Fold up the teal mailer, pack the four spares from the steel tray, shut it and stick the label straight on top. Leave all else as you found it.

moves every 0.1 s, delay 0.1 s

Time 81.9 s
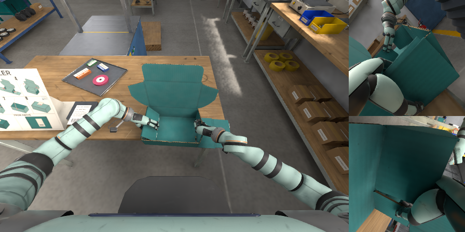C557 R529637327501547588400500502000t513531604i518540605m503542605e606607242 L467644323523597499403523504052t513485605i518420605m503420605e394601267 E500552

hold
hold
R499500500 L500496499500501502500
R497500500 L502493499500501505500t500501500
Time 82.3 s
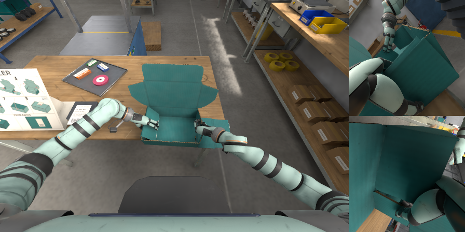C557 R529637327501547588400500502000t513531604i518540605m503542605e606607242 L467644323523597499403523504052t513485605i518421605m503420605e394600268 E500552

R496500500 L502491500501500506500t500505500i500506500m500505500
R496500500 L503489500501500505500t500507500m500505500
R496500500 L504489499500501505500t500507500
R496500500 L504490500500501505500
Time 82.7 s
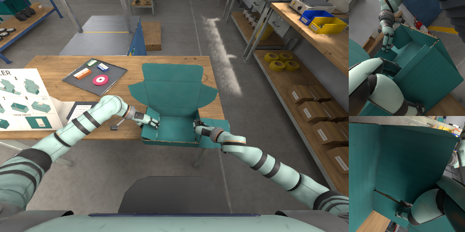C557 R528637327502547588400500502000t513531604i518539605m503541604e605608242 L468641323514599499401514505053t513491605i518426605m503425605e393597271 E500552

R497501500506500500500 L502494500
R498501500511500499500 Li499502500m501502500
R500502499508500499500
Rt505534480i497477486
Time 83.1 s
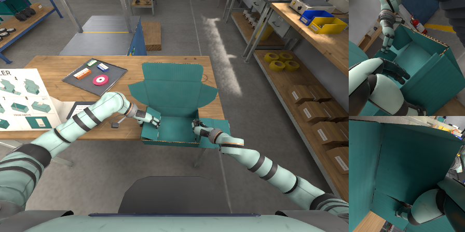C557 R527636327502540591400500502000t513531604i518540605m503541604e603611239 L469639323511599499401511506055t513494605i518427605m504427605e393596273 E500552

hold
hold
Li500501500
Lm499501500
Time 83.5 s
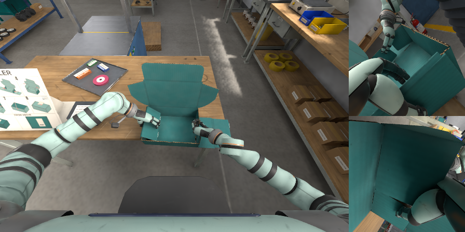C557 R527636327502541591400500502000t512531604i518540605m503541604e603611240 L469639323511599499401511506054t513494605i517427605m504427605e393596273 E500552

Rt504528486i497481490m501493496
Rt503522490i498485492m501495496 Li501501500
Rt503519492i498488494m501496497
R500504503502501500500t502516494i498490495m501497498
R500506504501501500500t502514495i498491496m501498499
R501506504501500500500t502513496i497493497m500498499
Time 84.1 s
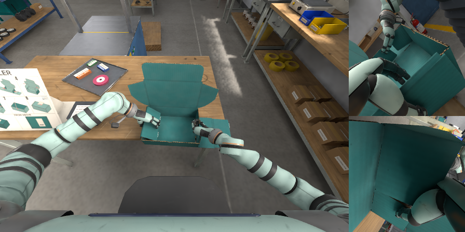C557 R527637328502543590400500502000t513530604i521539605m504541604e603610241 L469639323511599499401511506054t513494605i518428605m503427605e393596273 E500552

R501507504501500500500t501512496
R501507505501500500500t502511497m500499499
R501507504501500500500t503510497i499494497 Lm501501500
R501506504m500499500 Li499500500
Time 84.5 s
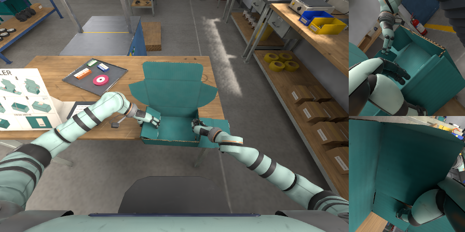C557 R527638329502546589400500502000t511530604i518540605m504542604e604610243 L469639323511599499401511506054t513495605i518428605m503428605e394596273 E500552

Rt503510497
R501505502i500494498
hold
R501504501502500500500t504518494i499489495m501496498 L500500500500500501500t500495500
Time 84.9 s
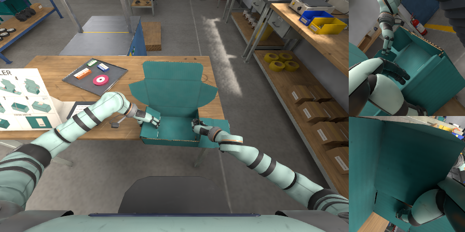C557 R527638329502546589400500502000t511530604i518541605m503542604e604609243 L469639323511599499401511506054t513495605i517428605m504428605e394596273 E500552

Rt505529486i497481490m501492495 L500502500500500503500
R501504501502500500500t507535481i497477486m501490494 L499503501500500505500t500499500
R501504500501500500500i499476486 L498503500500500505500t500494500i500506500m500503500
R501504500500500500500 L498503500501500504500i500505500
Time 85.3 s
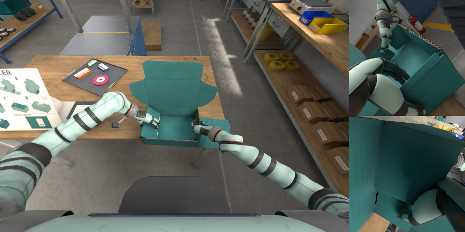C557 R527638329502548588400499502000t510531604i517540605m503541604e604609244 L468640323506600499400506506052t513492605i517428605m504428605e394595274 E500552

Ri497477486 L499502500501500504500t500494500i500506500m500503500
R501503501501500499500t508534480 L499501500500500504500t500495500i500506500m500504500
Lt500495500m500504500
Lt500495499i500506499m500504499
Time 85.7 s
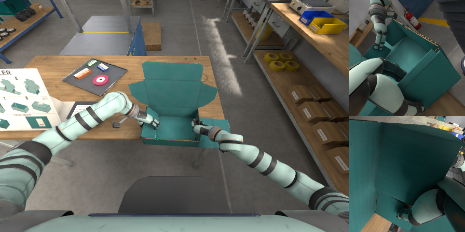C557 R527638329502549587400500502000t510531604i518540605m502541604e604609245 L467641323501600500400501506041t513486605i517433605m504432605e394595275 E500552

Lt500494499i500506499m500504499
Lt500493499i500507500m500505500
Lt500492499i500506500
Lt500492499m500503500
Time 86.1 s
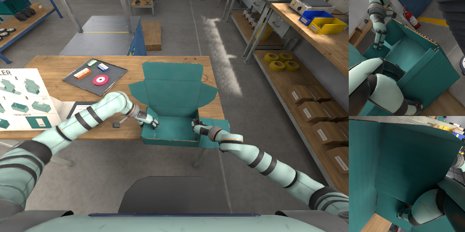C557 R527638329502549587400500502000t510531604i518540605m502541604e604609244 L467641323501600500400501506035t513484604i517437605m504436605e394595275 E500552

Lt500493499m500503499
Lt500496500i500502500m500502500
R501503501 L500500500t501489498i500505499m500503500
Rt507534481m502490494 L499502500t501484496i500508498m500504499
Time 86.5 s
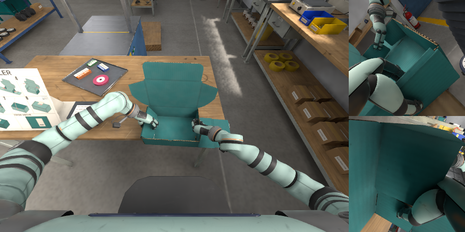C557 R527638329502549587400500502000t510531604i518540605m502541604e605609244 L467641323501600500400501506032t513483605i517439605m504438605e394595275 E500552

L498504500t501482496i500510498m500505499
L498505500t501484496i500509498m500505499
Rm500491495 L499506499t501484496i500508498m500505499
L499506499t501484495i500508498m500504499
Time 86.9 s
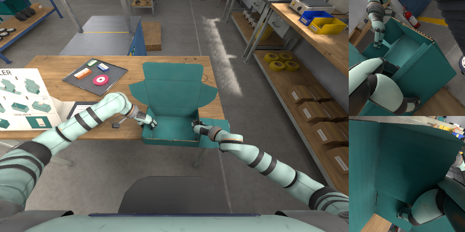C557 R527638329502549587400500502000t510531604i518540605m505541604e605609245 L466643323500600500400500506017t513475603i517447604m504444604e394595274 E500552

L500505500m500504499
L501504500t502489497
Ri497476485m499492495 Lt501495500i500499501m500500501
Lt500499501i500496502m500498502
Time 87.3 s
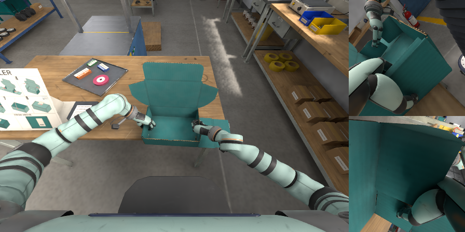C557 R527638329502549587400500502000t510531604i518540605m505541604e605609245 L465645324500600500400500506009t513471602i518451603m504448603e394596274 E500552

Lt500501501i500495502m499497502
L502500500t500501501
Lt500501500i500498500m500498500
Rm501491494 Lt500501500
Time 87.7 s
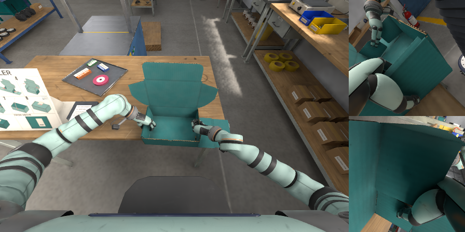C557 R527638329502549587400500502000t510531604i517540605m504541604e604609245 L465645323501600500400501506017t513475604i518446605m503445605e394596274 E500552

Lt500501500i500499500m500499500
Lt500499500i500501500m500501500
Rm502489494
R501503501 Lt500494499i500505500m500503500
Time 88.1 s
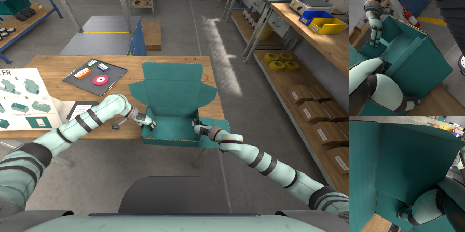C557 R527638329502549587400500502000t510531604i517540605m502541603e604609245 L465645323501600500400501506019t513476604i518444605m504444605e394596274 E500552

L499499500500500499500t502483495i500512497m500507498
Rm501491495 L498498500500500498500t503471488i499519493m500510496
L499498500500500497500t504469484i499519491m500510495
L501498500500500497500t504471484i499517492m500508497
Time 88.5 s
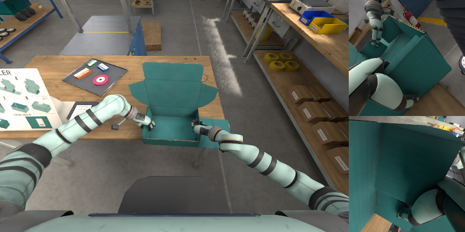C557 R527638329502549587400500502000t510531604i517540605m503540604e605609244 L464645323503600500400503506004t513469603i517452604m503451603e394596273 E500552

Rm502489493 L501497500500500497500t504472485i499518491m501508497
L500497499500500497500m501508497
L499497499500500497500
Rm501491495 L499498500500500497500
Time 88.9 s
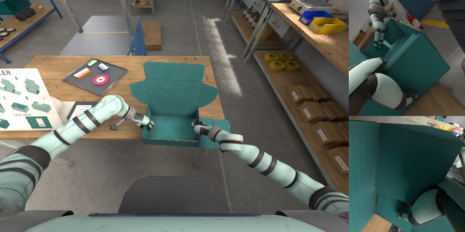C557 R527638329502549587400500502000t510531604i517540605m504540604e604609244 L464645323507600500400507506003t513468603i517452604m504452603e393597271 E500552

L498498500499500497500
L498497500499500497500
Rm502489493 L498497500500500496500
Rm503488492 L497497500
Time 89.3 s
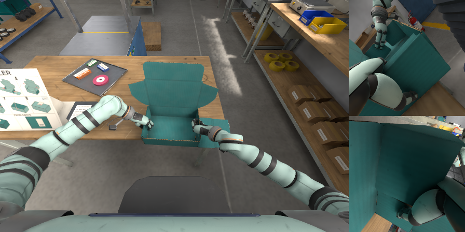C557 R527638329502549587400500502000t510531604i517540605m502540604e604609244 L463645323510600499401510506003t513468603i517452604m504451604e392597271 E500552

L497497500500500497500
Rm501491494 Lt504473485m500509495
Lt504471484i499520490m500512494
hold
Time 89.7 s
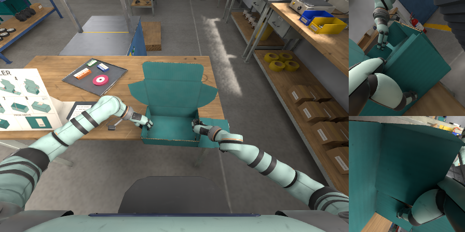C557 R527638329502549587400500502000t510531604i517540605m503541604e604609244 L463645323511599499401511506003t513468603i517452604m504451604e392597270 E500552

Rm501490494 L499499500500500500500t503475487i499518492m500510495
L500503499500500503500t502481492i498513495m501508497
L501505499501500506500t501485494i498511496m501506497
Rm500492496 L501506500501500507500t501488496i500509497m501505498
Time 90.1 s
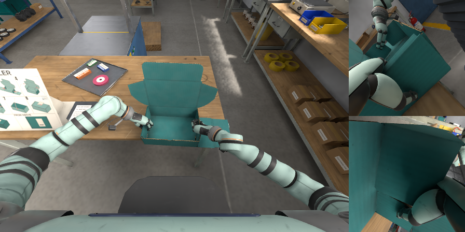C557 R527638329502549587400500502000t510531604i517540605m505541604e604609245 L463646323508600499400508506004t513468603i517452605m503452604e393597271 E500552

L501509500500500506500t501491497i500507497
Ri497475484m499493496 L500511499t500492498i500506498m500504499
Rm498494497 L499511499t500493498i500504498m500503499
L499512499t501492498m500501500
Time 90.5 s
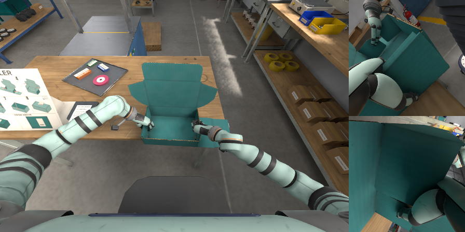C557 R527639329502549587400500503000t510531604i517540605m505541604e604609245 L463647324501600500400501505005t512470604i518453604m504452604e393597273 E500552

Rm500491494 L499512499i500503499
Rm502488492 L498512500t501492497
Rm501489493
Rt507534480m500491495 Lt501492498
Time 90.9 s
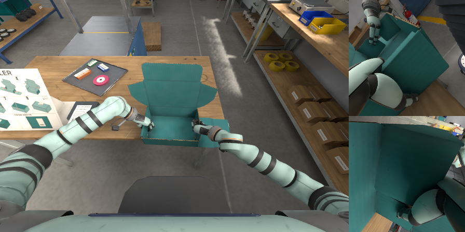C557 R527639329502550587400500503000t510531604i517540605m504541604e604609246 L464648324501600500400501505005t512471604i518453604m504452604e394597273 E500552

hold
Lt501493498
Rm500492495
hold
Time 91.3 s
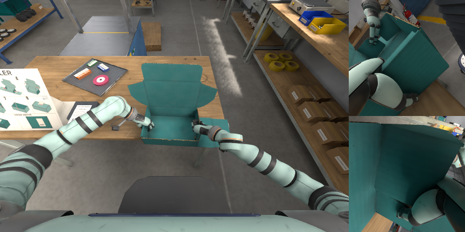C557 R527639329502550587400500503000t510531604i517540605m505541604e604609246 L463648324501600500400501505006t513471604i518453604m504452604e394597273 E500552

Rm500490494
Rm502487491
Rm501488493
Rm500492496
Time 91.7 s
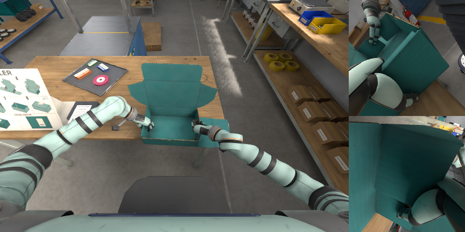C557 R527639329502550587400500502000t510531604i517540605m505541604e604609246 L463648324501600501400501505006t513471604i518453604m504452604e394597273 E500552

hold
Rm499494497
Rm498496498
L498510499t501495499i500501500
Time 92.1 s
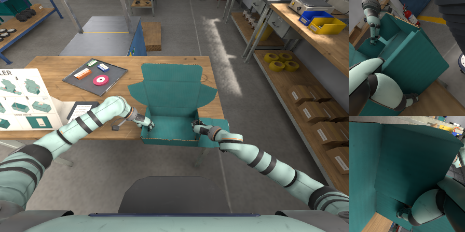C557 R527639329502550587400500503000t511531604i518540605m505541604e604609246 L463648324501600500400501505006t513471604i518453604m504452604e394597273 E500552

Rm499492496 L498508499t500499500m500501500
L498507499t500501500i500499500m500499500
Rm500490494 L498505500t500501500i500499500m500498500
Rm502488492 L498503500t500502500i500498500m500497500
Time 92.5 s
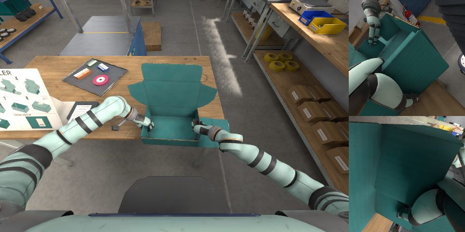C557 R527639329502550587400500502000t510531604i518540605m503541604e604609245 L463648324501600500400501505008t512472604i518452605m504452604e393597273 E500552

L498501499t500503500i500497500m500497500
Rm500491495 L498500499t500507500i500492500m500492500
Rm501490494 L499497500t500512500i500486501m500487501
L499495500t500516500i500482501m500483501
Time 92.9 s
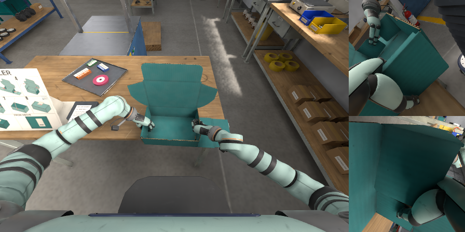C557 R527639329502550587400500502000t510531604i517540605m504541604e604609245 L463647323501600500400501505019t512477604i518446605m504445604e393596273 E500552

L499493499t500518500i500481500m500482501
L500492499i500487500m500487500
Rm501489493 L501492499
L501487499500499500500m500497500
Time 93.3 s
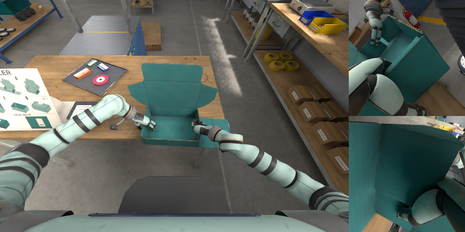C557 R527639329502550587400500502000t510531604i517540605m503541604e605608245 L463644323501600500400501505057t512496604i518425605m503426605e392595273 E500552

L501471497500496500500
Rm500492496 L504457495500493500500
L512455496500491500500
L521464500499491500500
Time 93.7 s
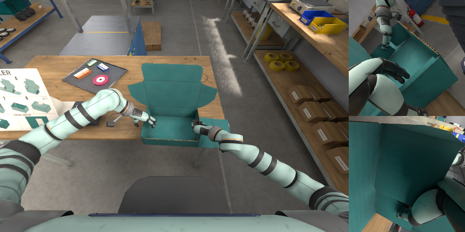C557 R527639329502550587400500502000t510531604i517540605m505541604e605609244 L465631322500600501400500498061t512497604i518424606m503424605e388588275 E500552

L533485506499491500500
L539507510500491500500
L537523511500491500500e531523509
L532533508500491500500
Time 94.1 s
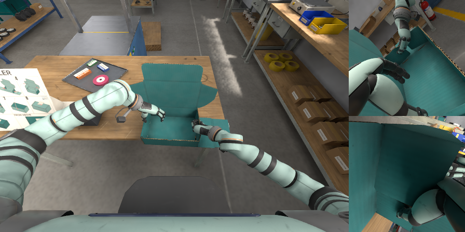C557 R527639329502550587400500502000t510531604i517540605m505541604e604609244 L479627325500600500401500484061t512497604i518424606m503424605e398591282 E500552

L525540505501491499500
L517540503501492499500
L508529500
L502519499
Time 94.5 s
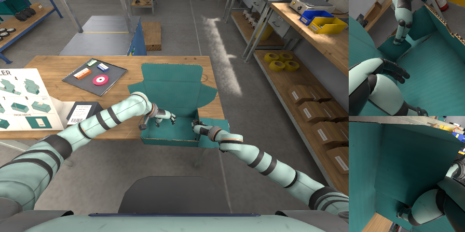C557 R527639329502550587400500502000t510531604i517540605m505541604e604609244 L489644327501600499404500472061t512497604i518424606m503424605e407601280 E500552

L500515499
L500512499
L500506499
L499505499500500501500
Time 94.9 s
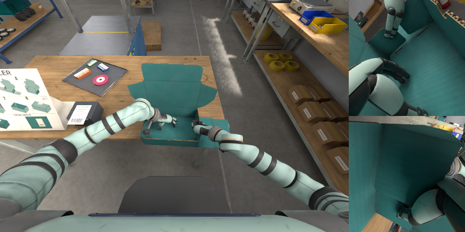C557 R527639329502550587400500502000t510531604i517540605m505541604e604609245 L489649327501600500404501472061t512498604i518424606m503425605e408602279 E500552

Li500499500m500499501
Lt501500501m500498501
Rt504524490i498483491m500495497
Rt501506498i499496498m500499499 Li499499500
Rt500499500i500501500m500501500
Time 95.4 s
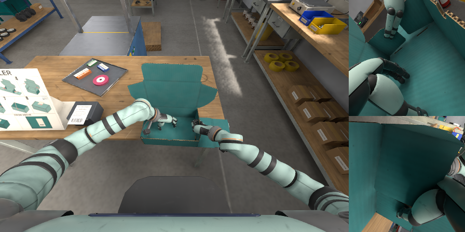C557 R527639329502550587400500502000t510530604i517540605m505541604e604609245 L489648327500600500404501471061t512498605i518423606m503425605e408602279 E500552

Ri500501500m500501500 Lm500499501
Rt500499499i500502500m500502500 Lt501495500i500504500m500501500
Rt500499499i500502500m500503500 Lt501489500i500508500m500503500
Rt501494500i500511501m500508501 Lt501486500i500509500m500504500
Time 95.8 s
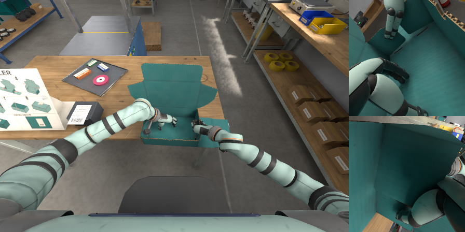C557 R527639329502550587400500502002t510528604i517542605m505543604e604608245 L489648327500600500404500472060t512498605i517424606m504425605e408602279 E500552

Rt502488500i500517500m500514501 Lt501487500i500507500m500503500
Rt503481500i500519500m499517501 Lt501491500i500504500m500502500
Rt503477499i500518500m499518500 Lt501494500i500501500m500499500
Rt502475498i500518500m499518500 Lt500497500i501500500
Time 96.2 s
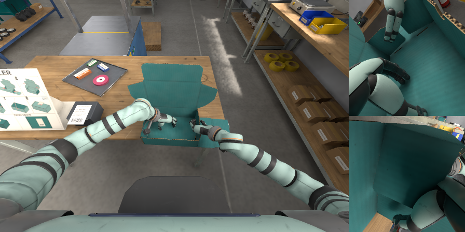C557 R527639329502550587400500502034t512513604i517560605m504559605e604608245 L489648327500600500404500472056t512496605i517427605m504427605e408602279 E500552

Rt500488500i500514500m499514500 Lt500498500i500499500m500498500
Rt499498501 Lt500499500
Rm500504500 Li500498500
Rt500503501 Lt501500500m500498501
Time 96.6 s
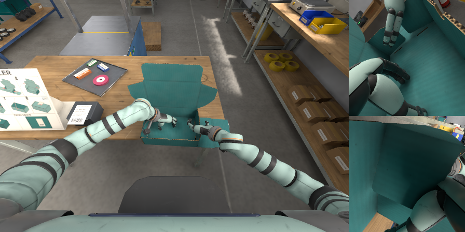C557 R527639329502550587400500502066t513497604i517576605m503575605e604608245 L489648327500600500404500471057t512496605i517427605m504426605e408602279 E500552

hold
R499498499500500501500t500501500
R499488498493500501500 Li500497500
R500478498487500502500
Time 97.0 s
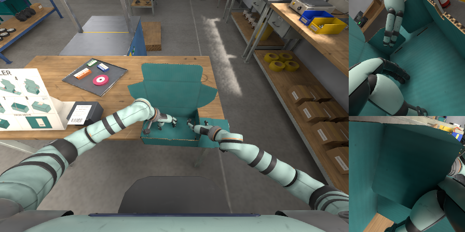C557 R527638329502553585400499502064t513500605i517577605m504576605e606606248 L489648327501600500404501472057t513496604i517427605m504426605e408602279 E500552

R501473500484501504500t500501500e512480524 Lt500501500
R503472500484503507500t500502500e512480520
R512478496484504509500t500502500e518476510
R520486491484504510500
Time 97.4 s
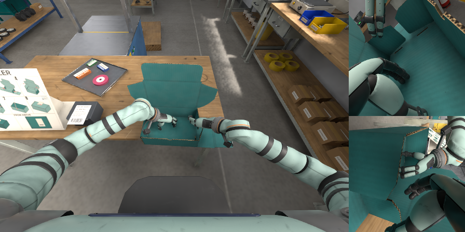C557 R528628327499571570400492506063t513501604i517577605m504576605e613597255 L489648327501600500404501472058t513497604i517425605m504426605e408602279 E500552

R523493487484504510500
R523500484484504510500
R521504482484504510500
R519506481484505510500
